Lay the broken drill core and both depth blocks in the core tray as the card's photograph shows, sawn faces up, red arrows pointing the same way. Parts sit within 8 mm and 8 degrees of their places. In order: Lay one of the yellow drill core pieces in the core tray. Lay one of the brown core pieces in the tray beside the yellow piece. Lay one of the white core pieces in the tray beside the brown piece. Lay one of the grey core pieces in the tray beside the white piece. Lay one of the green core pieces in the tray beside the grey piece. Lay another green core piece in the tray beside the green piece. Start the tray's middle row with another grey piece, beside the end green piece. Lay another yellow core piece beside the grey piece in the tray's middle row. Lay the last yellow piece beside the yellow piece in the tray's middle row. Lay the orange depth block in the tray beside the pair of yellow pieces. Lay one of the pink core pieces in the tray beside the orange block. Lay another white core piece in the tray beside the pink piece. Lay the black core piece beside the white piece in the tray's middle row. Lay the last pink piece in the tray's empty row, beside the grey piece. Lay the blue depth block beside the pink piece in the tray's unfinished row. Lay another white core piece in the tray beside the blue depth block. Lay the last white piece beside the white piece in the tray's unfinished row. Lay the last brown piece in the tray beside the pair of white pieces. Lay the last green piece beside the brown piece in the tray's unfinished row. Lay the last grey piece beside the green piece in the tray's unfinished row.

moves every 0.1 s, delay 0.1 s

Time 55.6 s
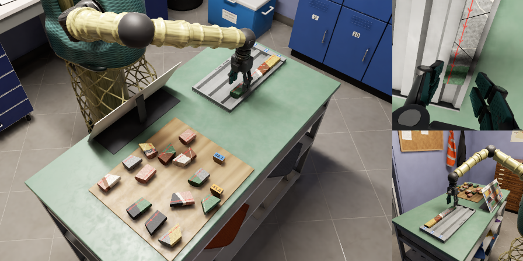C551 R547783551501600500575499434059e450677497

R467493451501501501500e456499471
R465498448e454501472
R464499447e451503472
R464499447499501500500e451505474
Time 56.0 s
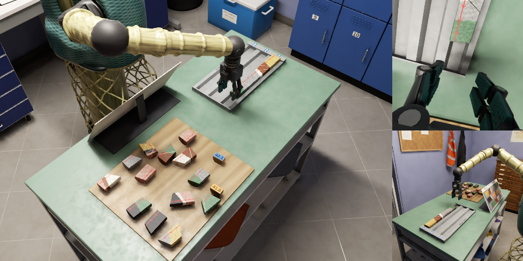C551 R531778527500600501574500433059e426677481

R463500446e451507477
R463500446500501501500e451508479
R464500447500501501500e452509482
R464500447499501501500e452510484
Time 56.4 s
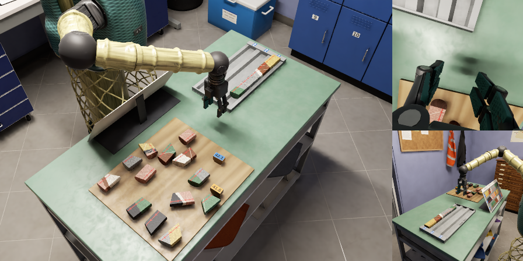C551 R514778503500600501573500432059e403681472

R464500447499501501500e453512486
R464499447e454511489
R464500447499501500500e455512491
R464499447499502500500e456515492
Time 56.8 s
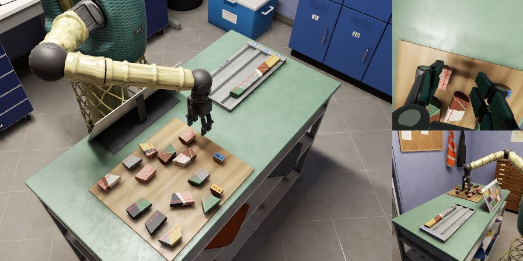C551 R498778480500600501573500431059e382686466

R464500447e459515494
R465499446e462514496
R464499447499501501500e465515497
R464499447e468516498
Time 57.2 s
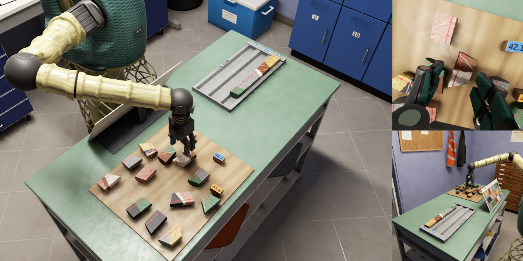C551 R482778456501600501571500430059e364693464

R464499447499501501500
R465500447
R465500447499501501500e476515500
R465500448499501500500
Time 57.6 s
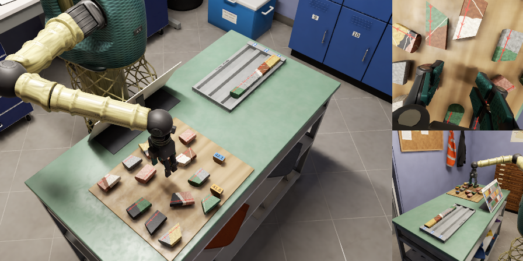C551 R466779433500600501571500429059e351700464

R467503452499501500500
R472505457499501501500
R478507466499501501500
R483508474
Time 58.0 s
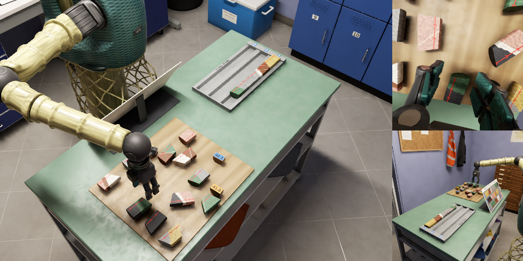C551 R452781413500600501569501428059e345704464

R490507484
R495506492
R499503498
hold
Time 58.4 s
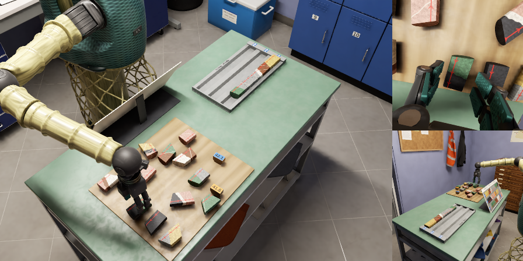C551 R448785406500600501569500428059e345705464

hold
hold
hold
R501499501
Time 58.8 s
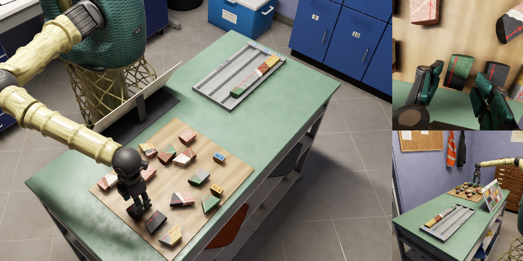C551 R448784406500600500569500428059e345705464

R501505501500501500500e500506499
R500515501
R498521500500502500500
R499520499
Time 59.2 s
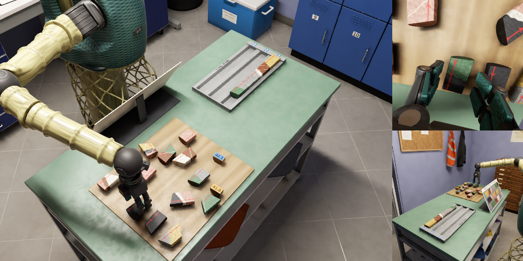C551 R448787407500600500569500427059e345707463

R499517499
R500510500
R501504501500500499480
hold
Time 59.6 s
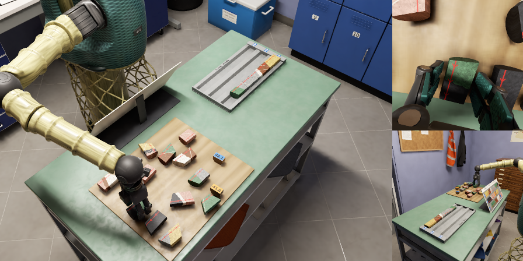C551 R448795406500600500568500426059e346708463

hold
R501498502
R501493502
R501485502
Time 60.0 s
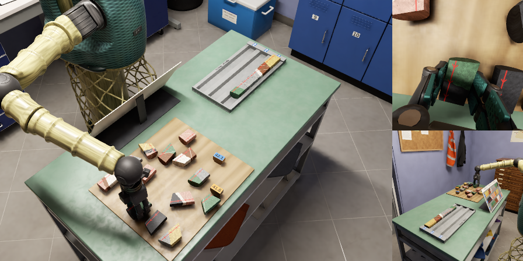C551 R448795406500600500568500426047e346708463

R501476502
R500468502
R503467506e497497501
R509473514500499501500
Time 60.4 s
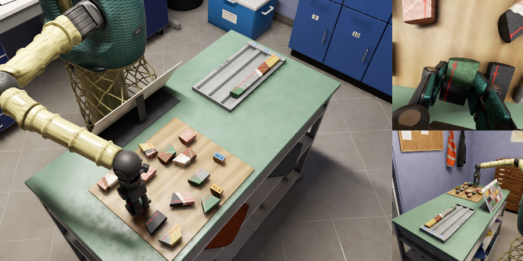C551 R448784406501600500567500426047e344705464

R517481526
R526487539
R532492549500499500500
R535496554e514492499
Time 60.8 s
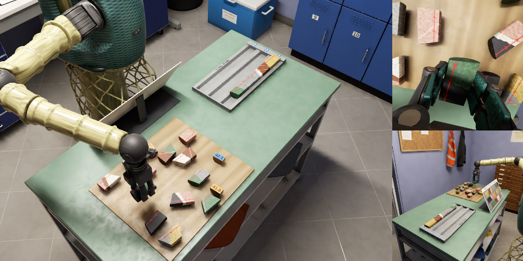C551 R454778416500600500568500427047e347702464

R536498555500499500500e518493498
R537500555500498500500e521490499
R536500555e524488500
R535500554501499499500e526490500
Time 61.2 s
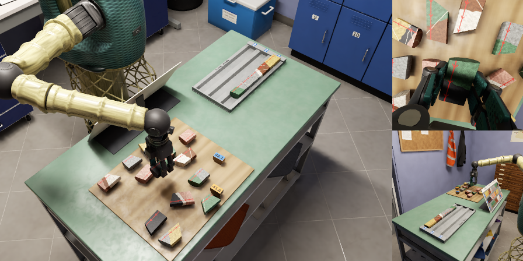C551 R472777443499600499570499429047e359694464

R534500552e529488501
R533502550502499499500e534487502
R534502551e538487503
R536500554501499500500e541486505
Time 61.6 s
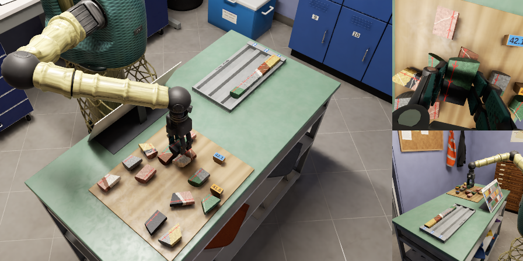C551 R487777466500600500571500429047e374688465

R536498556500498500500e543485507
R536499557e545486509
R536499554501499499500e547486512
R535500553e546489513
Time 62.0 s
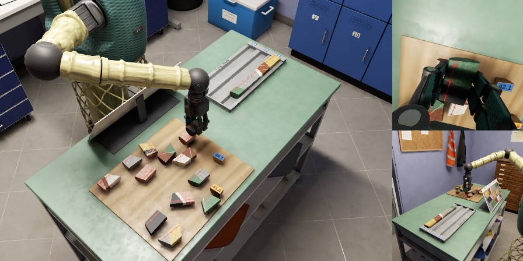C551 R503777490499600499572500431047e394681470

R536500554501499499500e548490515
R536500555500499500500e550491518
R536502555500499500500e551493520
R536505554501499499500e551496522
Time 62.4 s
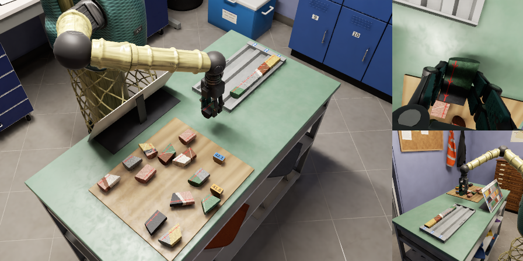C551 R517777511499600499573500432047e411678475

R534508551501499499500e548498522
R530511545e544502521
R523511535500499499500e534504517
R514510521
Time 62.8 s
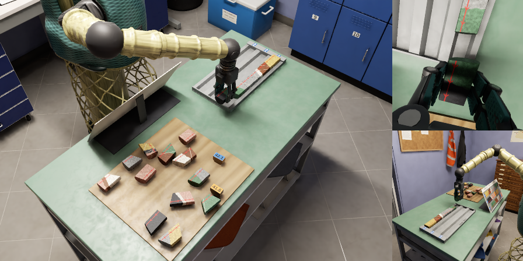C551 R531781533499600500574500433047e432677485

R507512511
R503515504
R501514501
hold
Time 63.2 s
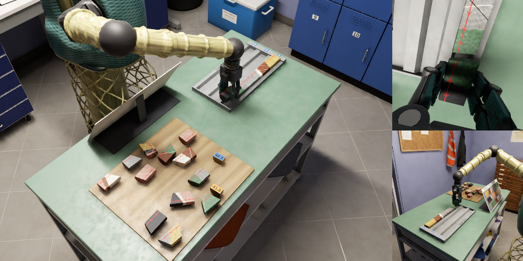C551 R535788539500600500574500433047e440679488

R500500500
R499499500
hold
R500499500
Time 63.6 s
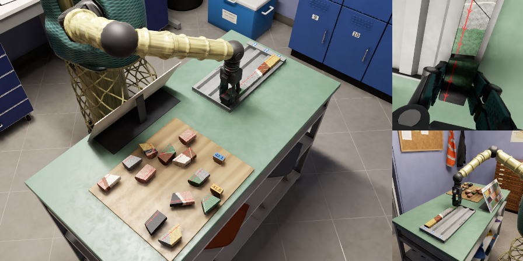C551 R535789539500600500574500433047e440679488

hold
R499498500
hold
hold
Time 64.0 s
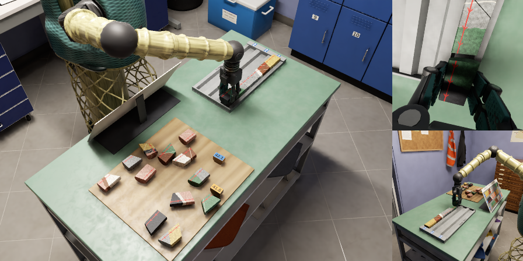C551 R535789538500600500574500433047e440679488

R500499500
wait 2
R502501503
R504502506500499500500
R504502505
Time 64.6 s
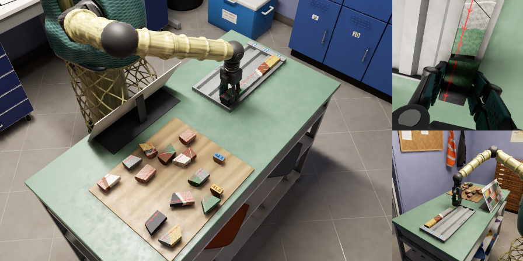C551 R536789539500600500575500433047e440680488

R502502501
R500505500e501507497
R499508500e502508497
R500510500
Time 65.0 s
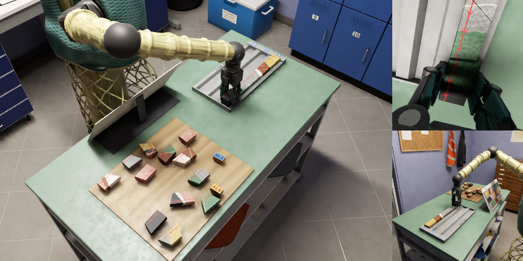C551 R536792540500600500575500434047e442682488

R500510500
R500508501
R500505501500500500512
R500502500
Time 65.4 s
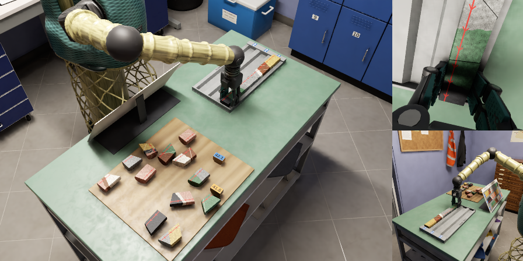C551 R536796540500600500575500434047e443683488

hold
hold
hold
hold
hold
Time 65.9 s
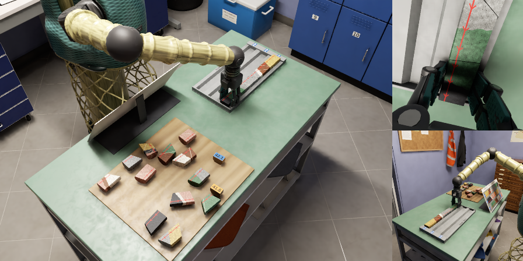C551 R536796540500600500575500434059e443684488

hold
R500497501
R500488501
R499477499
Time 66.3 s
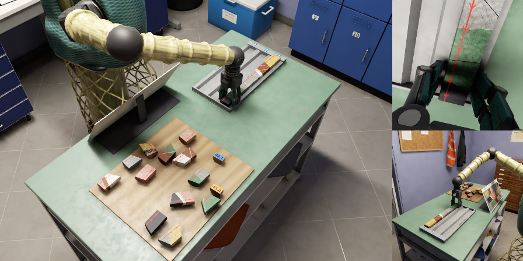C551 R536796540500600500575500434059e443683489

R494471493e483488495
R486472485e474490489
R475476472500501500500e463491483
R465481462e452493478
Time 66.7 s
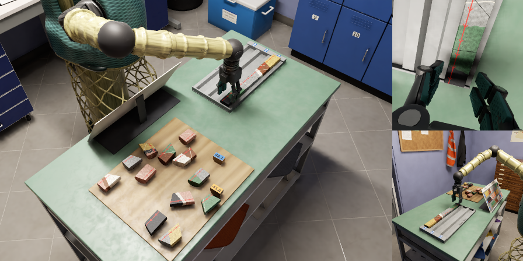C551 R532783535500600500575499434059e431677484

R459489457500501501500e447498476
R456497454500502501500e445503476
R454500454e443506478
R453500455500501501500e441508480
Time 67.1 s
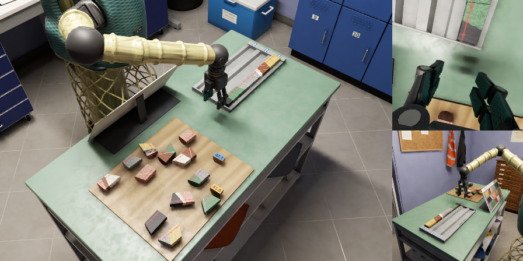C551 R514780516501600500573500432059e407678474

R451500455500502501500e440510483
R452500456e439512486
R451500457500501501500e438516488
R450500457499502501500e437518491
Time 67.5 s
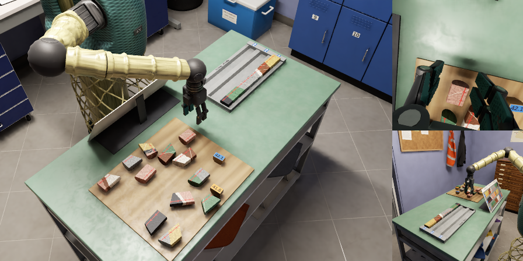C551 R492779496501600501572500431059e379684467

R449500459e438520494
R449500460500501501500e438524497
R449500461500502501500e438528500
R448501461e439535502
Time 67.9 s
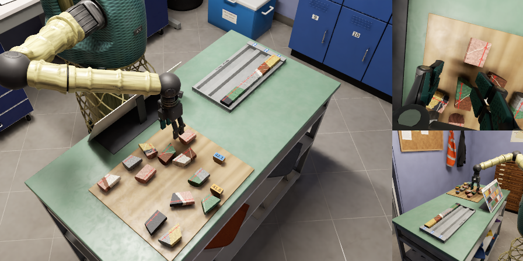C551 R470779478501600501570500429059e350695465

R446503462499501501500
R447505464499501501500
R452507468499501501500
R460509473499501502500
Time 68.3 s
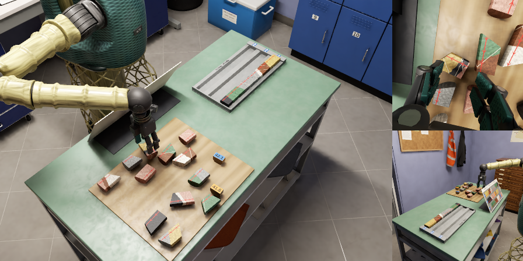C551 R447781462501600501569500428059e325714469

R472508482499501502500
R484506490
R493503496
hold
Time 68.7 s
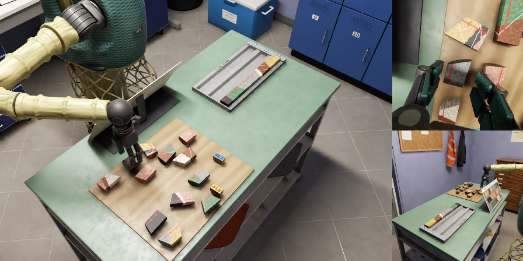C551 R436784455501600501569500427059e317723471

hold
hold
hold
R501510501
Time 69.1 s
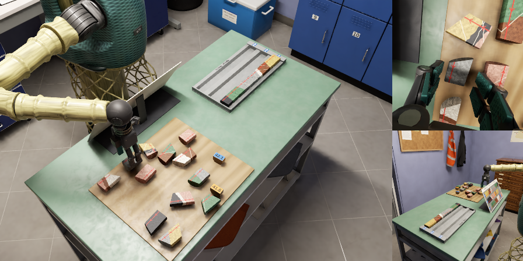C551 R436784455500600500569500427059e317723471

R501520502500499500500
R502521502
R502516502
R500512502
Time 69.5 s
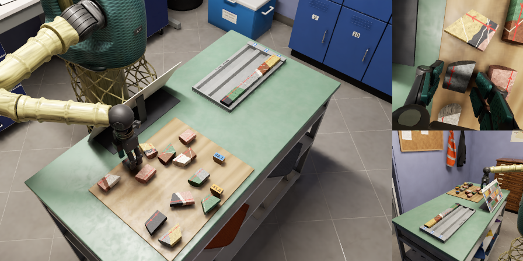C551 R437792455499600500569500428059e319723470

R500508501500500499480
R499503500
R499500500
hold
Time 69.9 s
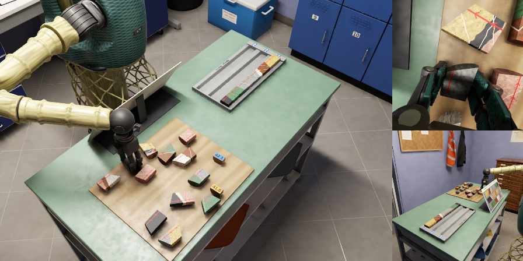C551 R436795455500600500569500428047e318724471

R501498501
R501490501
R501481500
R500473501
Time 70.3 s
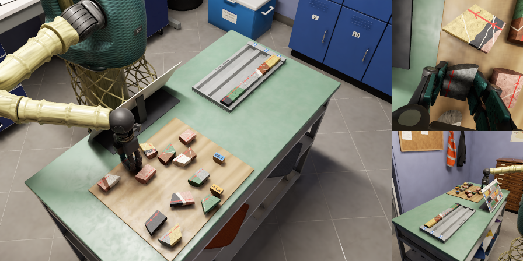C551 R436793455501600500569500428047e318724471

R501468502
R509470506
R518477512
R532485521500499501500e531465491
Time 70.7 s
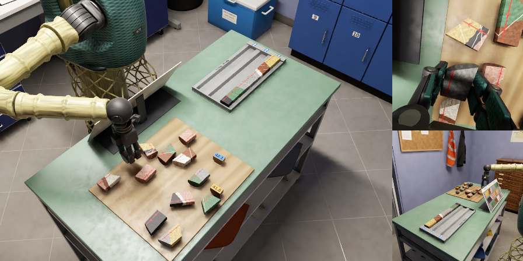C551 R439781457501600500569500428047e321718470

R544490530e544458489
R551494536500499500500
R552497540500499499500
R551499543500499499500
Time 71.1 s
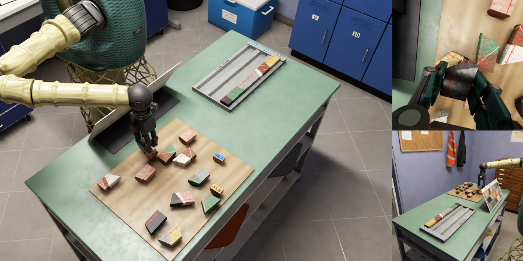C551 R458777469499600500570500429047e344698466

R550499544500498499500e558469499
R548500544e559474501
R546500545501499499500e559477504
R546499548e559478507
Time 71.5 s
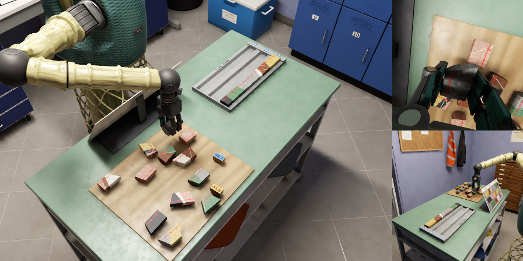C551 R479777489499600499572500430047e371684467

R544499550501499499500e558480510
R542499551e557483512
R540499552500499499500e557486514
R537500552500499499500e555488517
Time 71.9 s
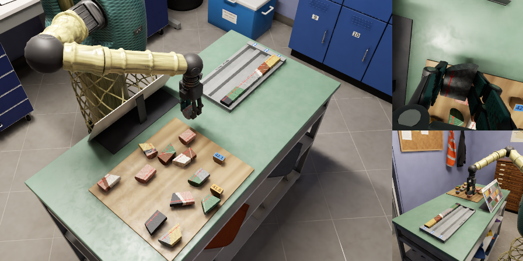C551 R496777508499600500572501431047e391678471

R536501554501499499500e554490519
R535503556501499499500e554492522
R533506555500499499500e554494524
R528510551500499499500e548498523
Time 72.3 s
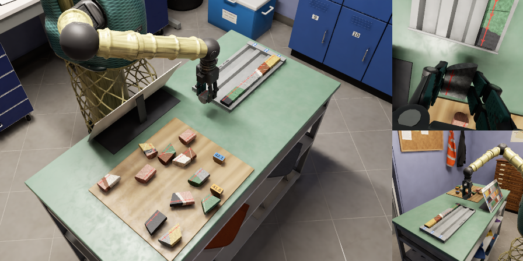C551 R514778535499600499574500432040e422672482

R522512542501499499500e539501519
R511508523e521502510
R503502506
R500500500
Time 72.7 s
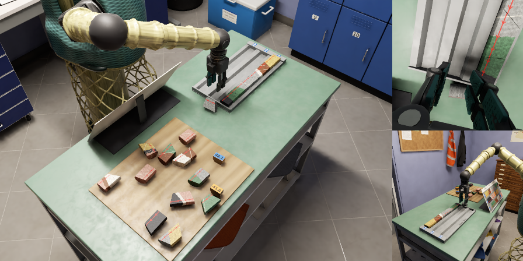C551 R522782549500600500574500433039e433672488

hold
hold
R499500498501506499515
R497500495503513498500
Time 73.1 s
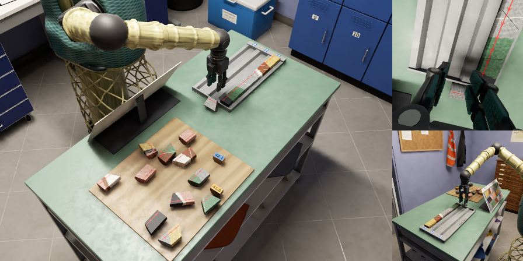C551 R522782549500600500574500432039e432672488

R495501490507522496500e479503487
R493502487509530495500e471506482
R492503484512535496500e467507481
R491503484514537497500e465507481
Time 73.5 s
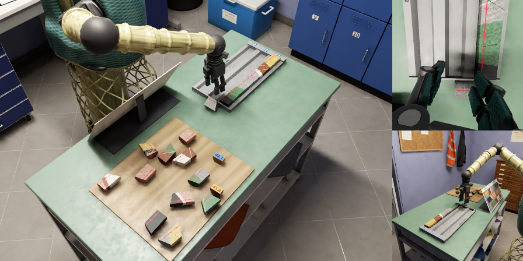C551 R520783545507599508549504413054e425673483

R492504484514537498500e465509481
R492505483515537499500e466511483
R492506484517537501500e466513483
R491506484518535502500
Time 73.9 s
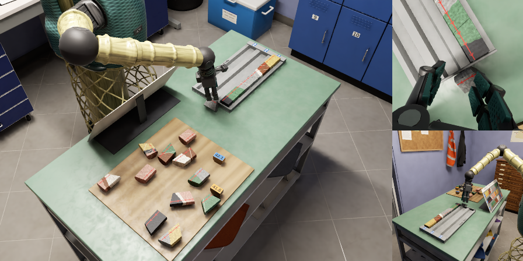C551 R515785537520595524488527404054e406678473

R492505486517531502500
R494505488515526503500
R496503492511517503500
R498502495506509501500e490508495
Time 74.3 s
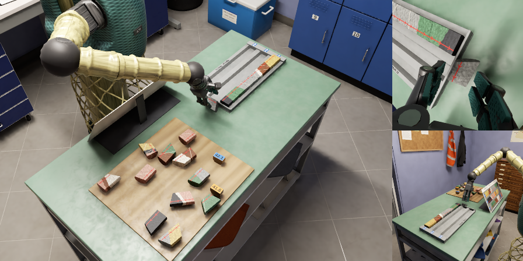C551 R512788531530588536449547428054e396683469

R499501499502504500500e495505497
hold
hold
R501499500
